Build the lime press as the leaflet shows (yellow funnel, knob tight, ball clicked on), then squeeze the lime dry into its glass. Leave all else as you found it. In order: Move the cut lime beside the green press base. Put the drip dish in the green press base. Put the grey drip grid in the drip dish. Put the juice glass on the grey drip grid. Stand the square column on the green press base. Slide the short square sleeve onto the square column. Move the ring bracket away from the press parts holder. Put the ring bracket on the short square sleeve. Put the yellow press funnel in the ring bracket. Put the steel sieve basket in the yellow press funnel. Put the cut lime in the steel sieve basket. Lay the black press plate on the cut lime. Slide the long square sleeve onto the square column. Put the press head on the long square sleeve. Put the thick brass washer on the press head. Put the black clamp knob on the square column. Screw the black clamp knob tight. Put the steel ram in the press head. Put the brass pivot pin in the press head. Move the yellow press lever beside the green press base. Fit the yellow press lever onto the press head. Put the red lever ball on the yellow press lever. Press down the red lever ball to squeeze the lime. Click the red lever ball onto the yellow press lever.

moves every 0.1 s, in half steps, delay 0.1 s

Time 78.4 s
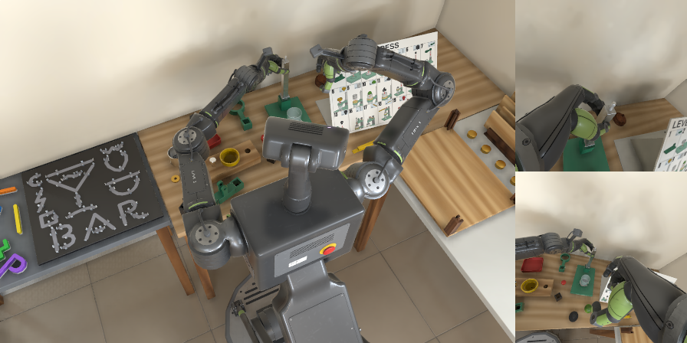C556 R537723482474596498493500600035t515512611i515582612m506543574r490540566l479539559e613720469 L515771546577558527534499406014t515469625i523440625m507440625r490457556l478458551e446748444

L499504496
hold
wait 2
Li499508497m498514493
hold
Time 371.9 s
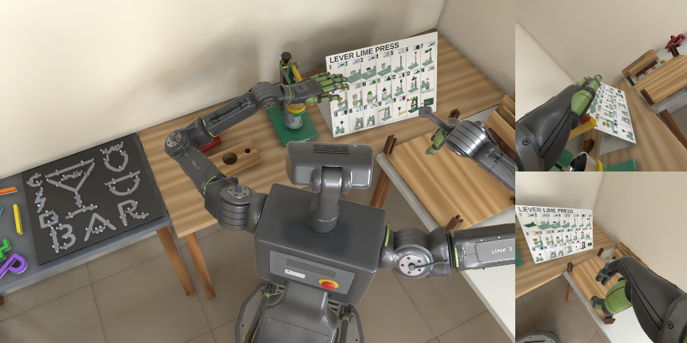C556 R610735433480597515561500579030t515524624i524570625m507569625r490541566l478539560e659717359 L543764495545587521421550464029t555396575i527357597m504347602r482355598l460377585e436766457

L502512500
L500514500
L500516498
L502518500
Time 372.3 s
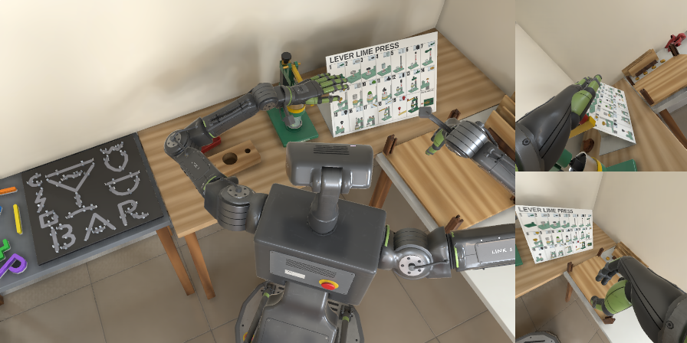C556 R610735433480597515561500579030t515524624i524570625m507569625r490541566l478539560e659717359 L544765495545587521421550465029t555396575i527357597m504347602r482355598l460377585e436766457

L502520500
hold
hold
hold
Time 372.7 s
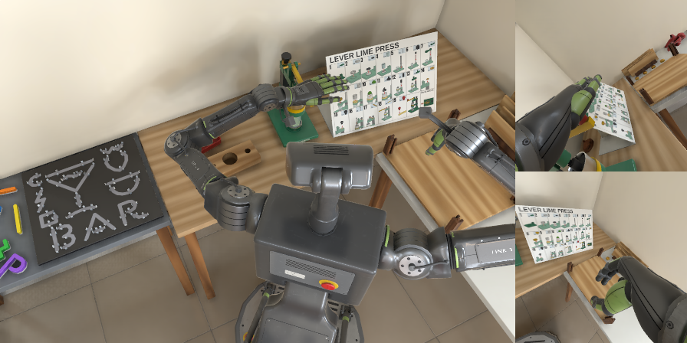C556 R610735433480597515561500579030t515524624i524570625m507569625r490541566l478539560e659717359 L544766495545587521421550465029t555396575i527357597m504347602r482355598l460377585e436766457

hold
L500520502
L502524502
L502528502
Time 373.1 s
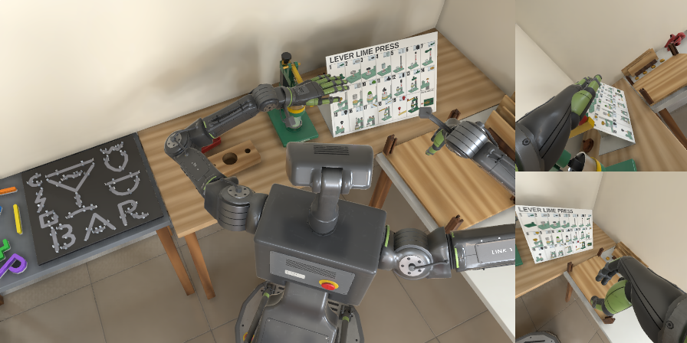C556 R610735432480597515561500579030t515524624i524570625m507569625r490541566l478539560e659717359 L544766495545587521421550465029t555396575i527357597m504347602r482355598l460377585e436766457

L502532502498500498500
L502534504
L500534504
L500536504
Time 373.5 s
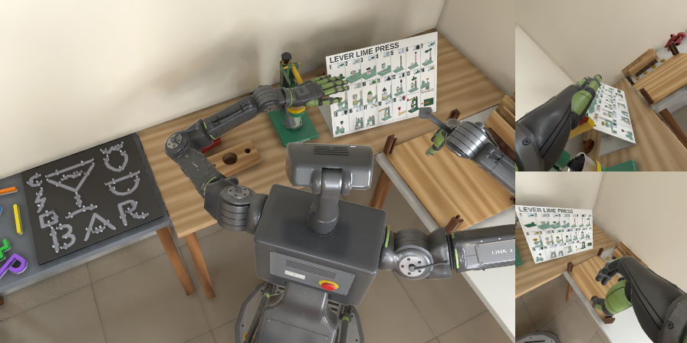C556 R610735432480597515561500579030t515524624i524570625m507569625r490541566l478539560e659717359 L544767495545586522421550465029t555396575i527357597m504347602r482355598l460377585e436767457

hold
hold
hold
hold
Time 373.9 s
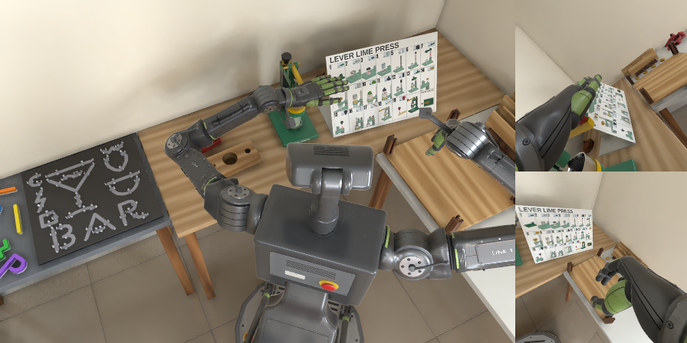C556 R610735432480597516561500579030t515524624i524570625m507569625r490541566l478539560e659717359 L544767495545586522421550465029t555396575i527357597m504347602r482355598l460377585e436767457

hold
hold
L502536506
L502540506
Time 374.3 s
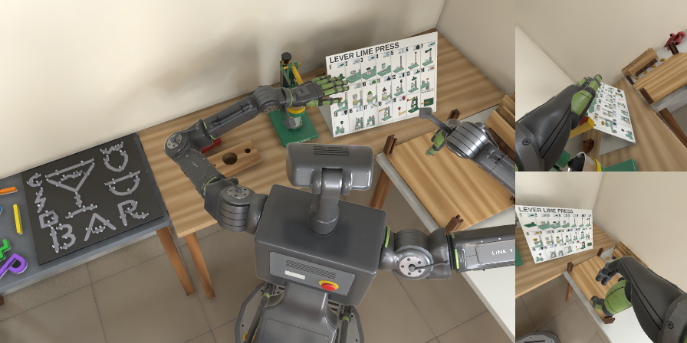C556 R610735432480597516561500579030t515524624i524570625m507569625r490541566l478539560e659717359 L544767495545587522421550465029t555396575i527357597m504347602r482355598l460377585e436767457

L500540506
hold
hold
hold
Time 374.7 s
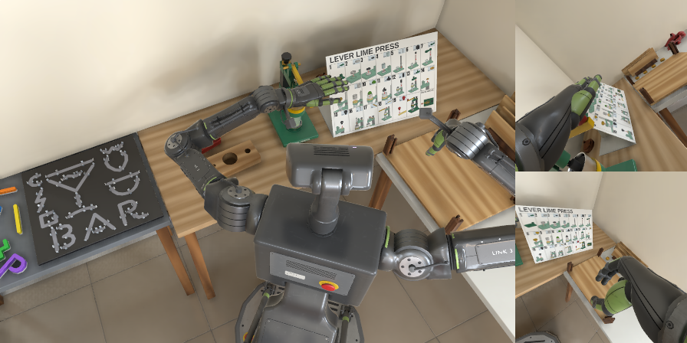C556 R610735432480597516561500579030t515524624i524570625m507569625r490541566l478539560e659717359 L544767495545586522421550465029t555396575i527357597m504347602r482355598l460377585e436767457

hold
hold
hold
hold
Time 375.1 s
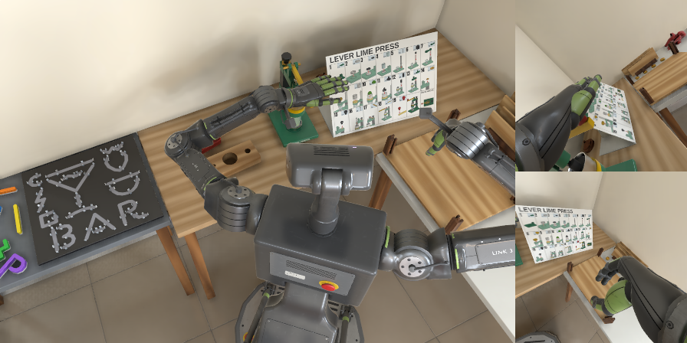C556 R610735432480597516561500579030t515524624i524570625m507569625r490541566l478539560e659717359 L544767495545587523421550465029t555396575i527357597m504347602r482355598l460377585e437767457

hold
hold
hold
hold
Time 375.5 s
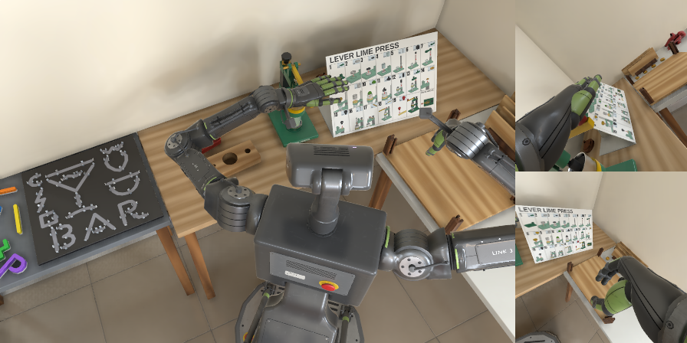C556 R610735432480597516561500579030t515524624i524570625m507569625r490541566l478539560e659717359 L544767495545587523421550465029t555396575i527357597m504347602r482355598l460377585e437767457

hold
hold
hold
hold
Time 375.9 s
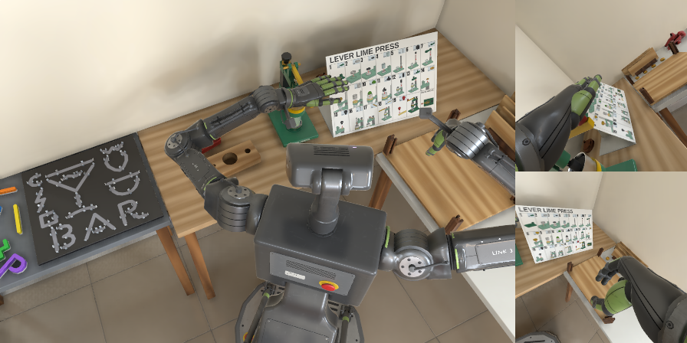C556 R610735432480597516561500579030t515524624i524570625m507569625r490541566l478539560e659717359 L544767495545587523421550465029t555396575i527357597m504347602r482355598l460377585e437767457

hold
L498528506
L496516506
L496508504
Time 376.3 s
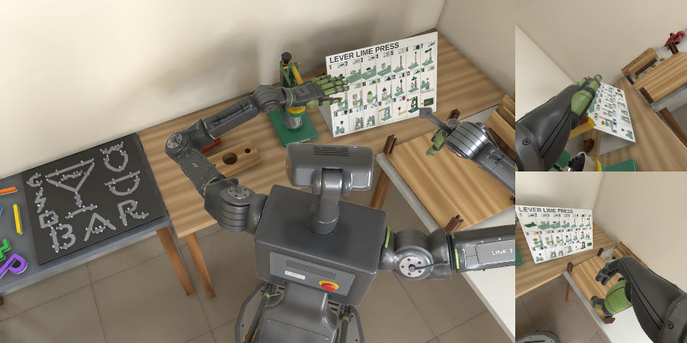C556 R610735432480597515561500579030t515524624i524570625m507569625r490541566l478539560e659717359 L544767495544587522420549465029t555396575i527357597m504347602r482355598l460377585e437767457

L496498502
L496490502
L496482500
L498468500
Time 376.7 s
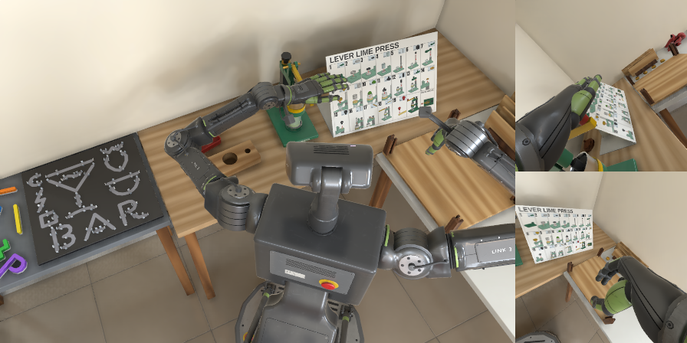C556 R610735433480597515561500579030t515524624i524570625m507569625r490541566l478539560e659717359 L543764495545587521421549464029t555396575i527357597m504347602r482355598l460377585e436766457

L496452498
L487434493
L473426486
L446436474
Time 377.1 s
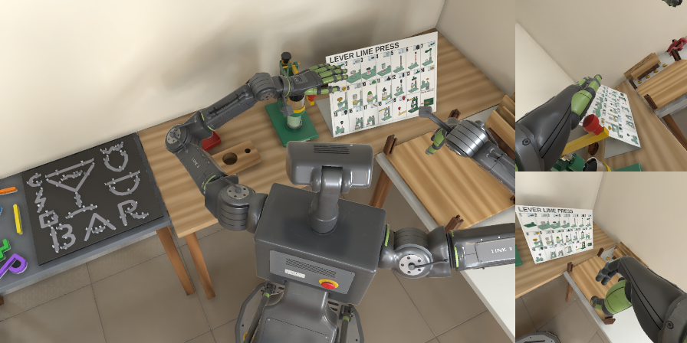C556 R610735433480597515561500579030t515524624i524570625m507569625r490541566l478539560e659717359 L541753495546587521421550464029t555396575i527357597m504347602r482355598l460377585e437762459

L423456463
L415466460
L419472462
L440480470
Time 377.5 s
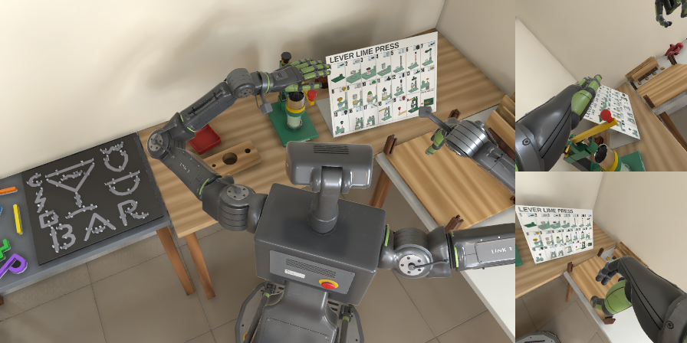C556 R610735433480597515561500579030t515524624i524570625m507569625r490541566l478539560e659717359 L525743488546586521421551464029t555396575i527357597m504347602r482355598l460377585e426756451

L463486481
L483492491
L496498498
hold
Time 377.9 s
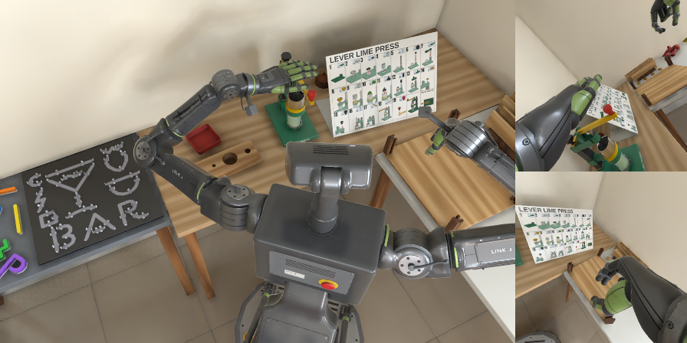C556 R610735433480597515561500579030t515524624i524570625m507569625r490541566l478539560e659717359 L518740484546586521421550464029t555396575i527357597m504347602r482355598l460377585e419754444

L500500500
hold
hold
hold
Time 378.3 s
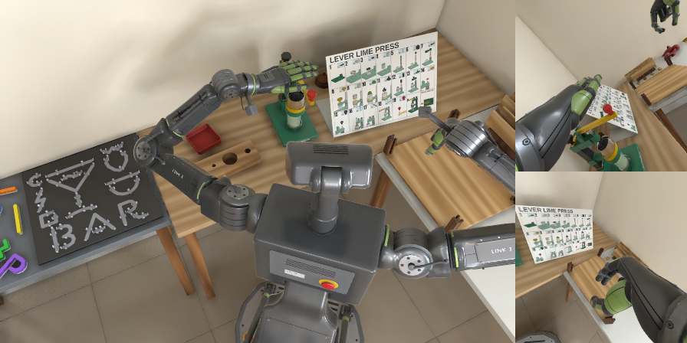C556 R610735433480597515561500579030t515524624i524570625m507569625r490541566l478539560e659717359 L518741484546586520421550464029t555396575i527357597m504347602r482355598l460377585e419754444

hold
L502500500
hold
hold
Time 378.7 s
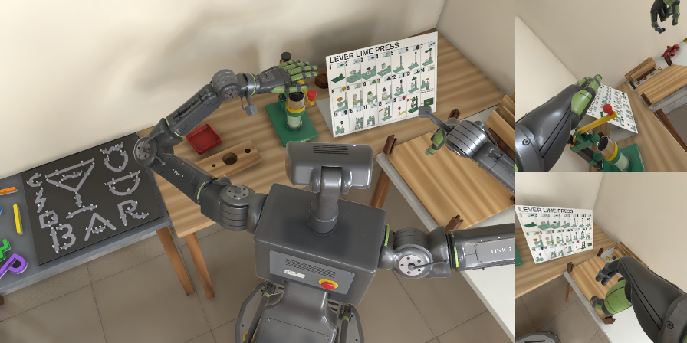C556 R610735433480597515561500579030t515524624i524570625m507569625r490541566l478539560e659717359 L518741484546586520421550464029t555396575i527357597m504347602r482355598l460377585e419754444

hold
L529508512e520502523
L558518526
L575524535
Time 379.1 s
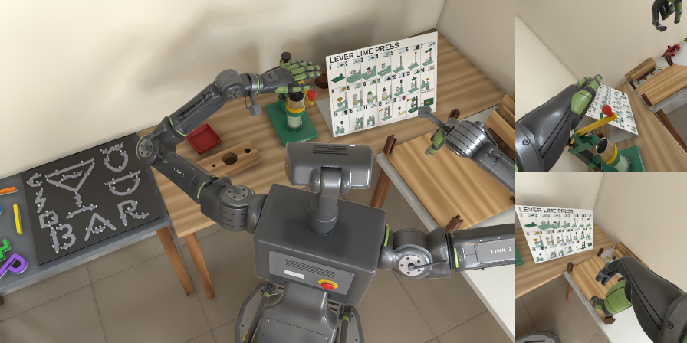C556 R610735433480597515561500579030t515524624i524570625m507569625r490541566l478539560e659717359 L522742486546586520421550464029t555396575i527357597m504347602r482355598l460377585e421754446

L581528538
L577532535
L564538528
L539544515
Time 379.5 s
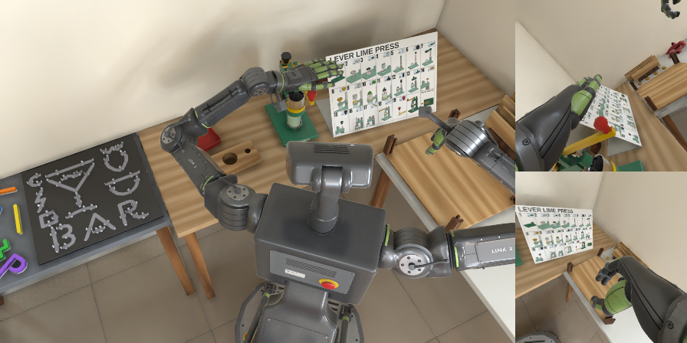C556 R610735433480597515561500579030t515524624i524570625m507569625r490541566l478539560e659717359 L539750494545587520421550464029t555396575i527357597m504347602r482355598l460377585e434758458

L517548507
L504548500
L500542498
L500530498
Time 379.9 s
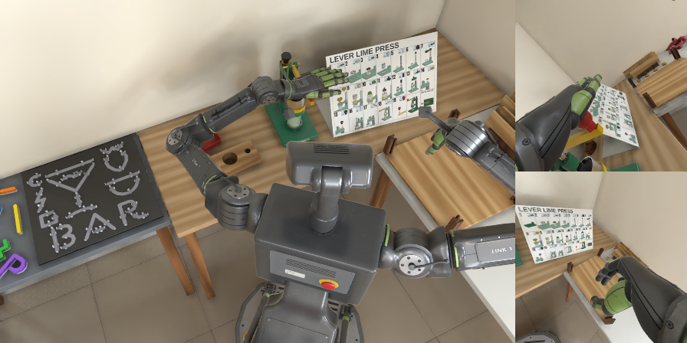C556 R610735433480597515561500579030t515524624i524570625m507569625r490541566l478539560e659717359 L544760496546587520421550464029t555396575i527357597m504347602r482355598l460377585e438764459

L500520498
L502512500
L502510500
L502512500
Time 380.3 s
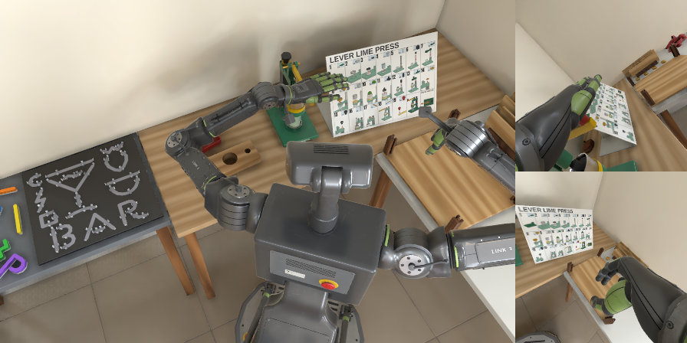C556 R610735433480597515561500579030t515524624i524570625m507569625r490541566l478539560e659717359 L544765496546586521421550464029t555396575i527357597m504347602r482355598l460377585e437766457

L502514500
L502516500
L502520500
L502524500
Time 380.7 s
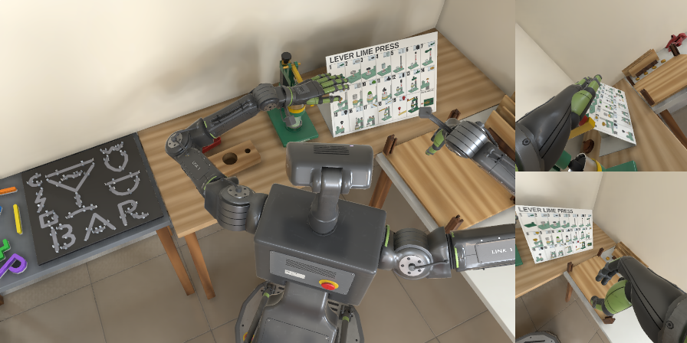C556 R610735433480597515561500579030t515524624i524570625m507569625r490541566l478539560e659717359 L544766495546586521421550465029t555396575i527357597m504347602r482355598l460377585e437767457

L502526502
L502528502t499499500
L502530502
L502532504t500499500
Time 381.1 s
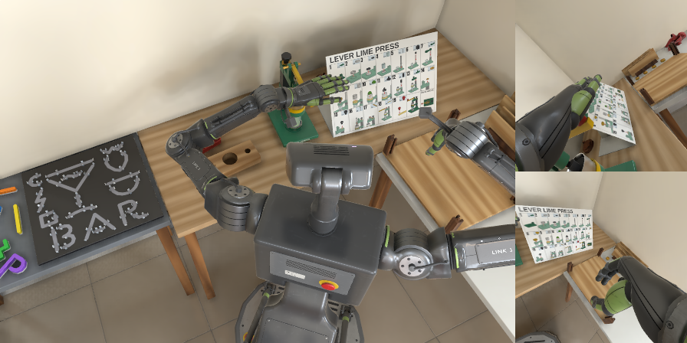C556 R610735432480597515561500579030t515524624i524570625m507569625r490541566l478539560e659717359 L545767495545586522421550465029t556396575i527357597m504347602r482355598l460377585e437767457

L502536504
L502536506t501500499
L502536506t498499500
L503538508t499499500
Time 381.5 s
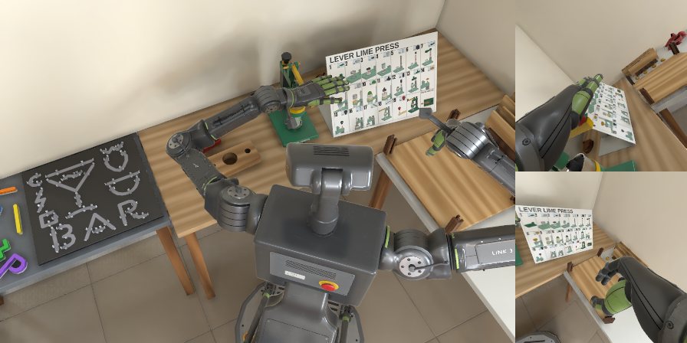C556 R610735432480597516561500579030t515524624i524570625m507569625r490541566l478539560e659717359 L545767495545586522421550465030t558397574i527357597m504347602r482355598l460377585e437768458

L503540508t499500500
Lt499500500
hold
Lt496498500
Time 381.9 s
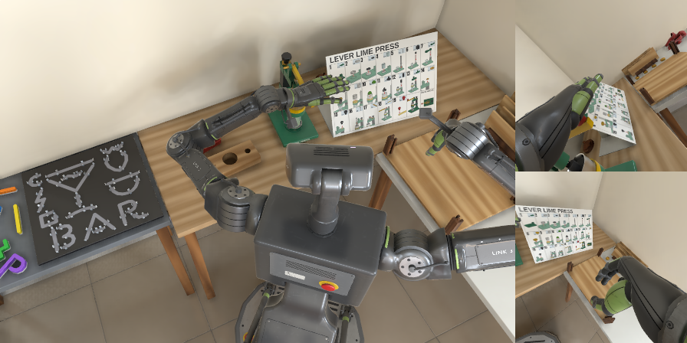C556 R610735432480597516561500579030t515524624i524570625m507569625r490541566l478539560e659717359 L545767495545587522421550465030t558397574i527357597m504347602r482355598l460377585e438768458

hold
hold
Lt499500500
hold
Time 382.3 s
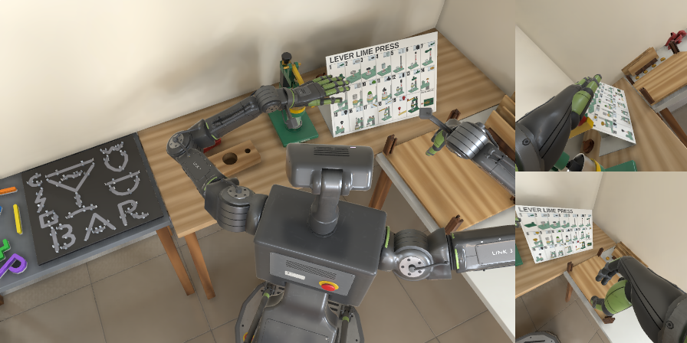C556 R610735432480597516561500579030t515524624i524570625m507569625r490541566l478539560e659717359 L545767495545587523421550465029t556396574i527357597m504347602r482355598l460377585e438768458

Lt498500500
hold
Lt497500500
Lt499500500
